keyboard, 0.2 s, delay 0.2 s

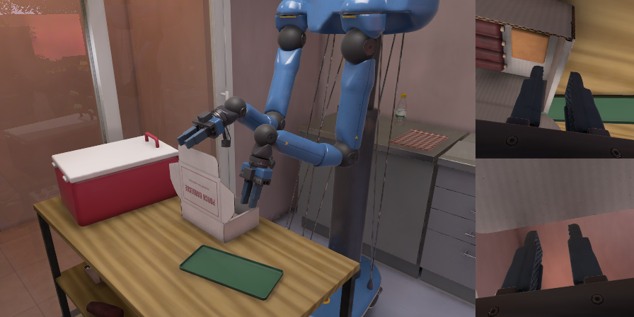R -170 364 1082, -70 31 -65, 68 0 -73, 30. L 22 573 1071, -26 94 -23, 70 2 -71, 26. Base. Camera 674, -1 36 93, 100 2 0

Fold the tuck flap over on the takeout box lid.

-
